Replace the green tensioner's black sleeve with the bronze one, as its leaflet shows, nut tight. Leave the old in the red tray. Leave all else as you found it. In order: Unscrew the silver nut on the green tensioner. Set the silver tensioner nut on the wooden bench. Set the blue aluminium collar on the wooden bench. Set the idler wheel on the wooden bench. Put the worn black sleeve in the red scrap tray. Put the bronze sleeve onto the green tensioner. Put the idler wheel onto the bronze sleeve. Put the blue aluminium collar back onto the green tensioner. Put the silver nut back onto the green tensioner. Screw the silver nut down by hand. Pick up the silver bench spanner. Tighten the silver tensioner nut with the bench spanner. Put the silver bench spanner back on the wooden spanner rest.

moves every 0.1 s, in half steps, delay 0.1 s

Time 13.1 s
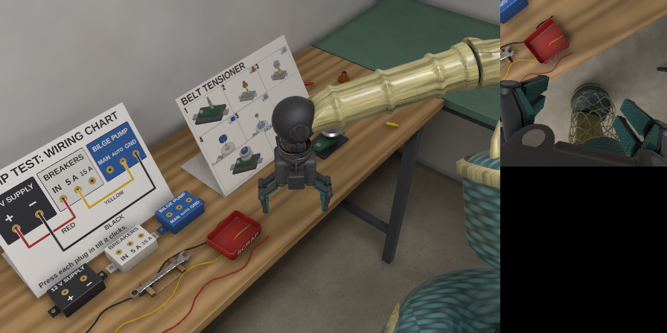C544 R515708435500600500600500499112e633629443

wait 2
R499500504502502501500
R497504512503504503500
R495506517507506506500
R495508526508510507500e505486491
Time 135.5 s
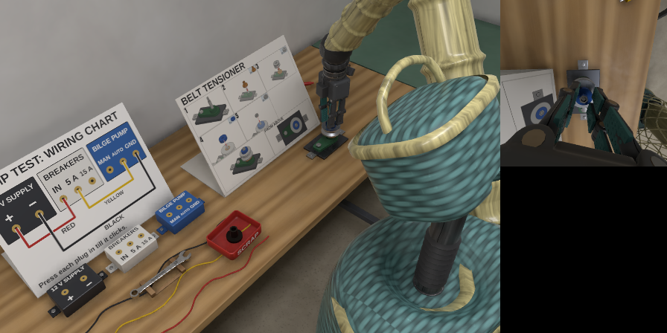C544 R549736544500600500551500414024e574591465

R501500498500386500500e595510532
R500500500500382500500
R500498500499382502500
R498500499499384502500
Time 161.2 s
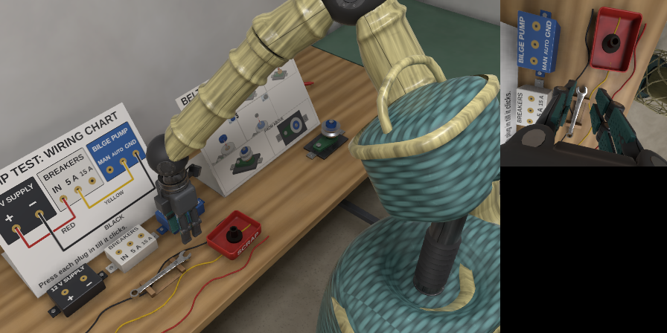C544 R448731439500600500567500426036e536591439

R439526445499498502500
R457548460e445532482
R478552481e459530496
R493542496e475522501
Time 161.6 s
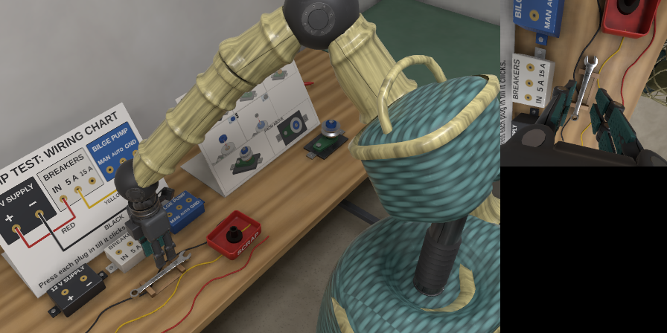C544 R435737427501600500568500427036e523597432

R502524501
R502508501
hold
hold
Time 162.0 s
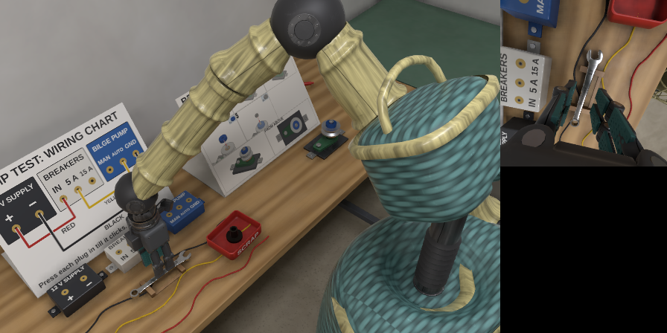C544 R434743426500600500568500427036e519600432

R502514501500500500492
R502528499500498500500
R501538498e479518506
R500538500500498500500e482524518
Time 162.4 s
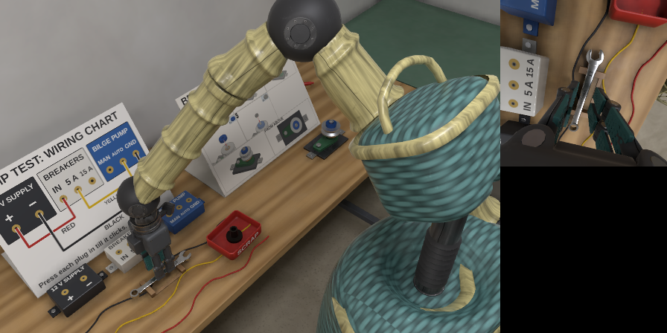C544 R435747426500600500569500427028e518601432

R502532501e487522523
R502522501e492518521
R500510500e497508512
Re499504504
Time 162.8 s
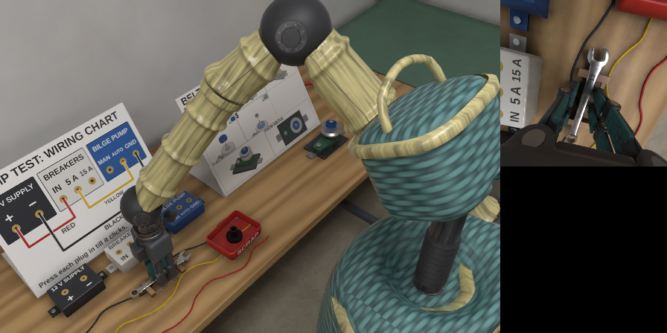C544 R435753426500600500569500428028e515606436

hold
R500500500500500500472
hold
hold
hold
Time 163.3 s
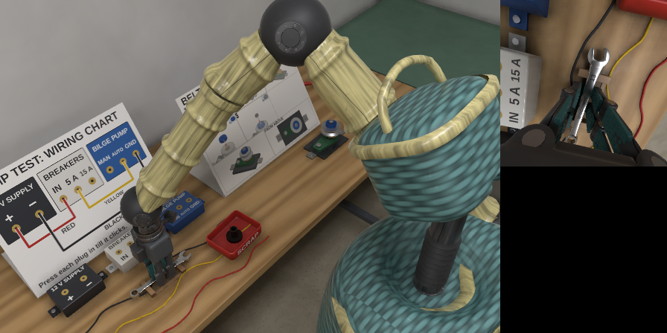C544 R435753426500600500569500428013e515606437

hold
hold
R501482498
R501460498
R502434501e537468503
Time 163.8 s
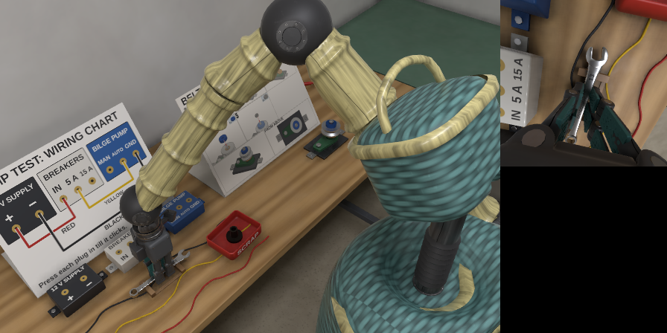C544 R435751426500600500569500428013e515605436

R507420506e548464508
R522422517e557460513
R538434526500496500500e565462521
R550456536500476500500e565476542
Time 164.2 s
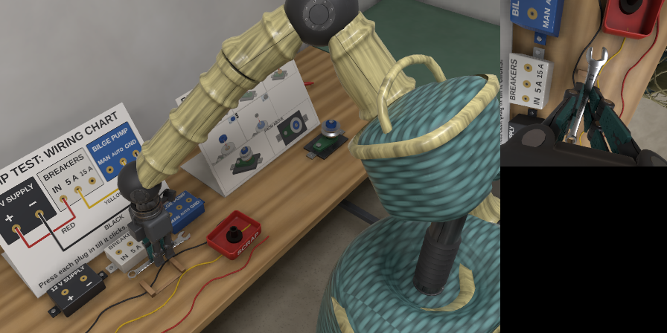C544 R438735428500600500569500428013e525598437

R560480543501456498500e563492562
R570496552501452498500e568498572
R581500557498454499500
R589498560498454499500
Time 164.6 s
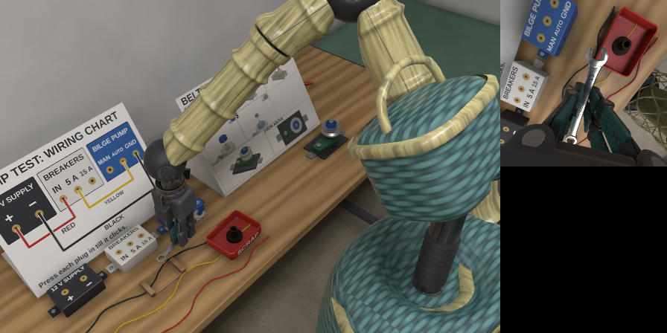C544 R452731438500600500587500451013e540594449

R588498561500454500500e588502570
R586500563501456498500e590508568
R588500563501456498500e593514567
R588500561501456498500e598516564
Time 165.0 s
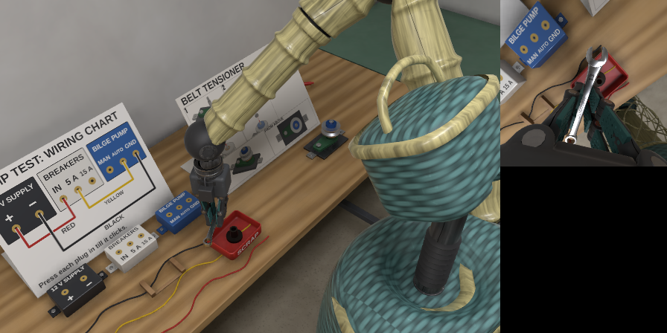C544 R471731452499600499599500483013e559595465

R588498561501456498500e603520560
R586498561501456498500e606526556
R588500563501456498500e610528551
R588500563502456501500e612532545
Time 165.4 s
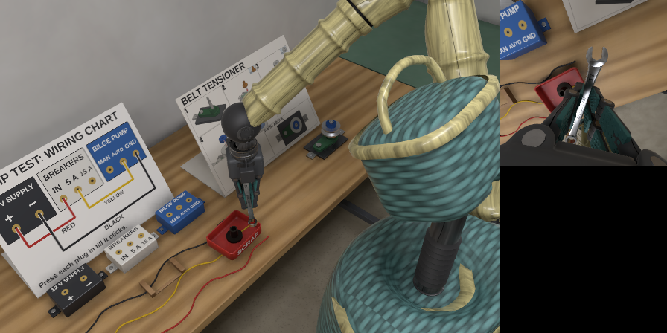C544 R490731465500600499599500517013e582600478

R588498561502454501500e615536540
R588498561501454498500e617542534
R586498563501456498500e617546528
R588500563501456498500e618550522
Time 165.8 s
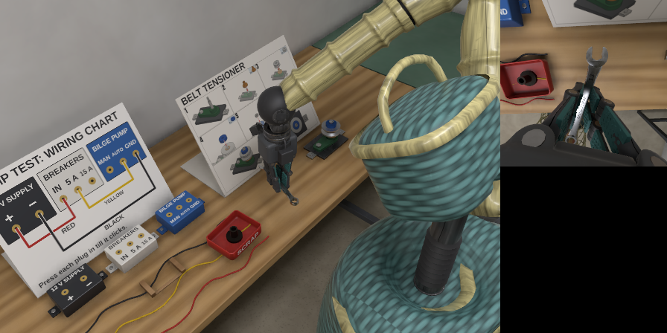C544 R509731478499600499587501549013e608608488

R588498563501456498500e618552516
R588498563502456499500e616556509
R588498563502456499500e616560503
R588498563501456498500e613564498
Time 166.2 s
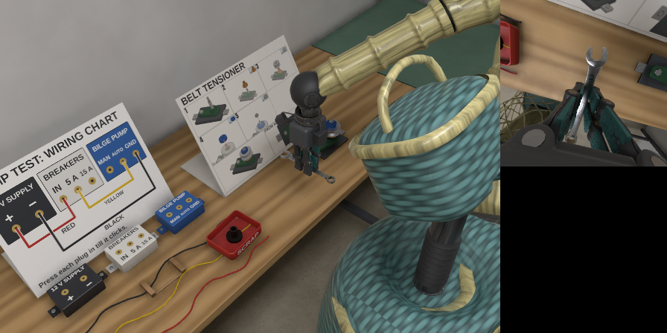C544 R528731492499600500566501575013e634620492

R588498563501456498500e609568492
R587496565502456499500e606572487
R585496565502452499500e598576485
R578498561501440498500e586578486
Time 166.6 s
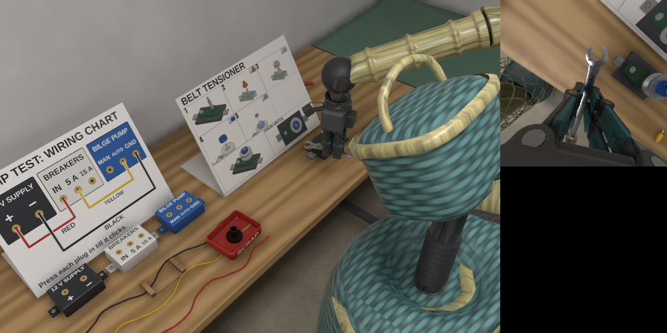C544 R547731506499600500538501592013e659636490

R570498560501430498500e572582488
R563498571502442499500e561602497
R559496584503460497500e551610505
R548498598501468498500e526572505
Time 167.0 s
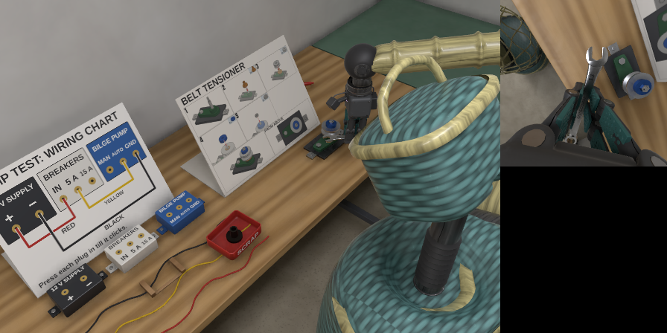C544 R562731520499600500495500600013e676656488

R532498605501470498500e500522508
R515496606502468499500e477486514
R504496606502464499500e465472519
R498496599502460499500
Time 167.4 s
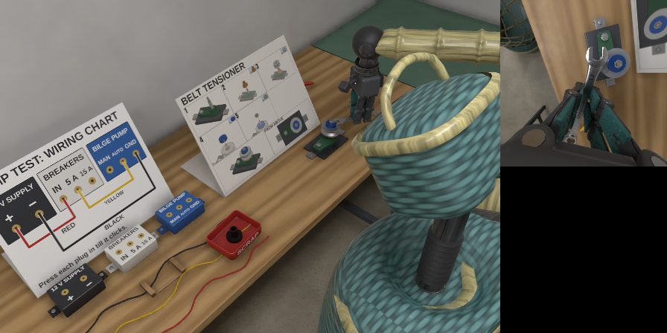C544 R569732542500600499471501596013e678664490

R497500587502462499500
R498512558504478501500
R500522527
R502516509502500501500
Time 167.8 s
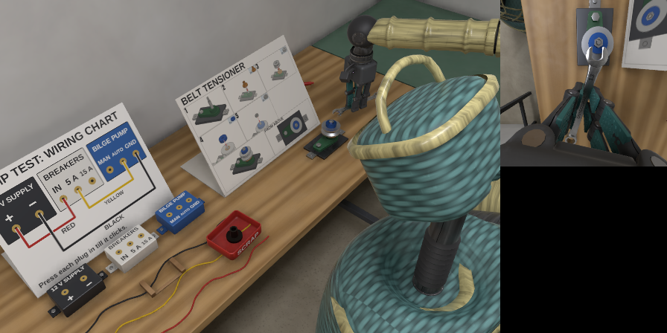C544 R569734557500600500451500587013e670660494

R498502501
hold
hold
hold
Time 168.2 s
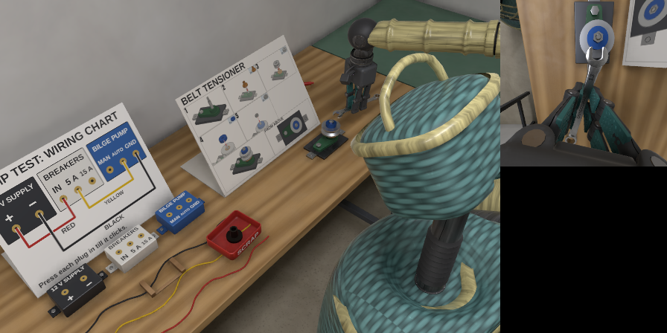C544 R569735558500600500451500587013e670660494

hold
hold
hold
R497498497
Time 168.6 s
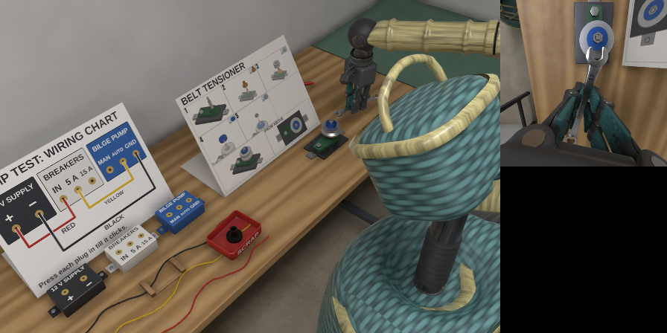C544 R569735558500600500451500587013e670660494

hold
hold
hold
R498506499
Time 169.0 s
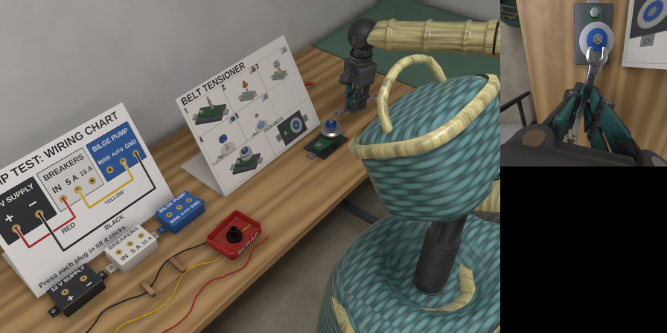C544 R569735557500600500451500587013e670660494

R496512499
R496514499
R497510497
R490506491
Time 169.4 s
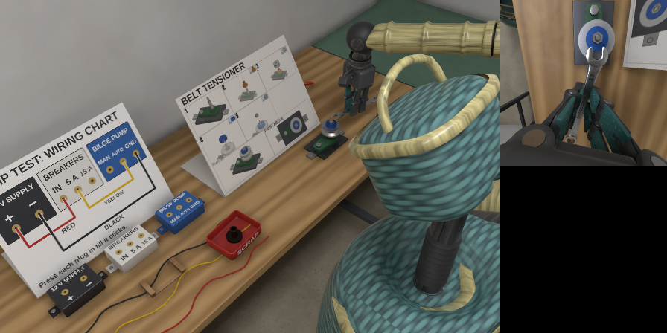C544 R568738557500600500451500587013e669660495

R484500485
R480498482
R483498480
R489498488
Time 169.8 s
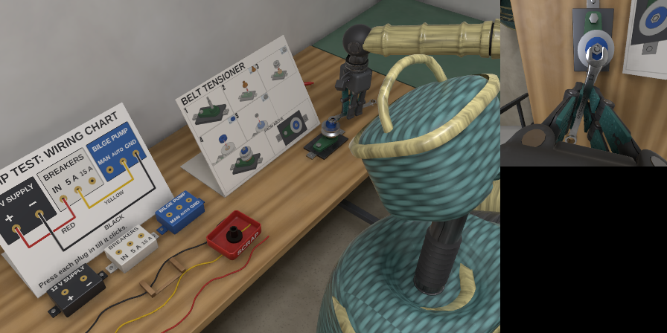C544 R565738554500600500451500587013e668659495

hold
hold
R503498490500514500500e509508497
R508498481500530500500e519516493
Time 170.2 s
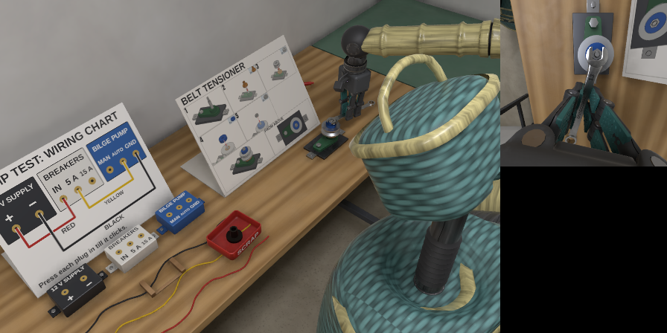C544 R565738554500600500452500588013e667658496

R509498478500536500500e519512491
R507498475498538501500
R505498474498540501500
R504498472498540499500
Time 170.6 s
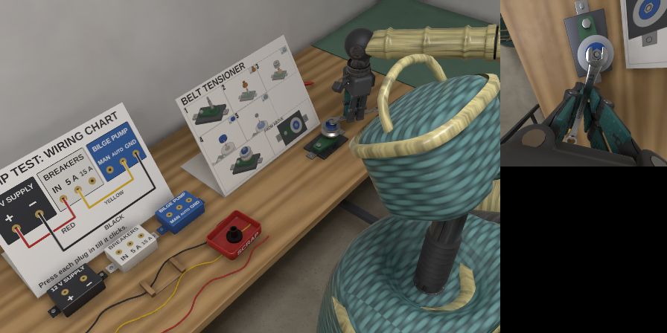C544 R566738550500600500475500597013e671660494

R502498471498540499500
R502498473499538502500
R500498473499540502500
R498498470498540501500e510508495
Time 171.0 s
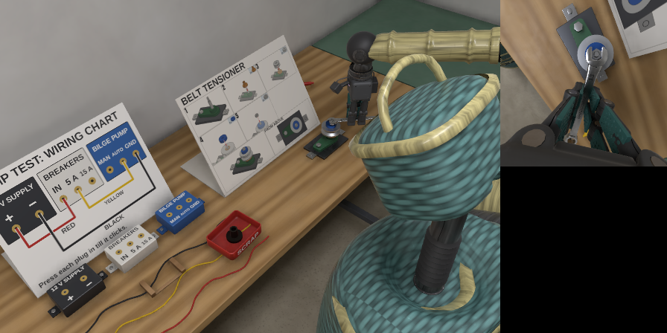C544 R567738545500600501502499600013e673661492

R496498472498540501500e507506496
R494498471498540501500e505504497
R492498471498542499500e502498499
R490498472498540501500
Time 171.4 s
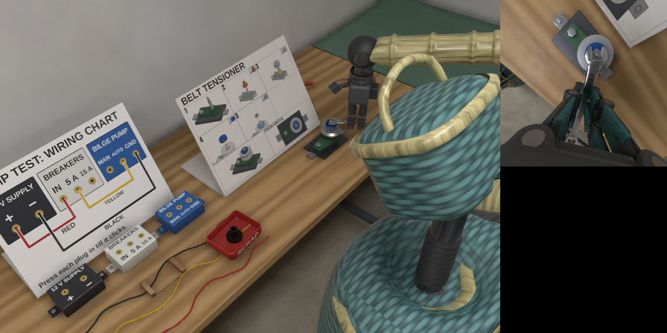C544 R566738540500600501528499596013e675661491

R490498476498532501500
R492498483498524501500
R492498485498520499500
R492498485498518499500
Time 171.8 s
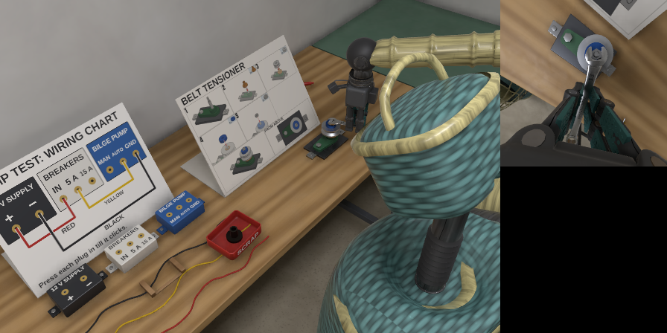C544 R566738537500600500544500590013e675661491

R492498485499520502500
R492498485499518502500
R493498488498514499500
hold
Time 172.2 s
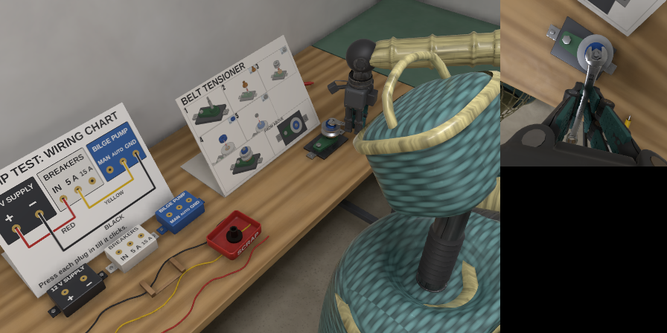C544 R565738536500600501551500586013e674659491

hold
R490498485498522499500
R484498477500536500500
R480498475500542500500
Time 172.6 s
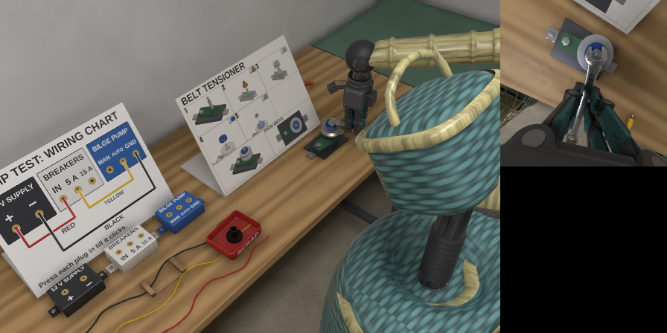C544 R564738535500600500557499582013e673658491

R480498477498542501500e498502501
R477498479498540501500e499504502
R477498479499542502500
R475498480499542502500
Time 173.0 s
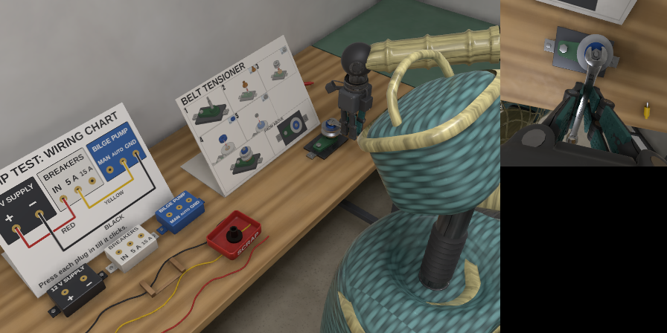C544 R561738531501600500575499566013e671655492

R474498482499542502500
R472498483499542502500
R471498485499542502500
R474498488499536502500
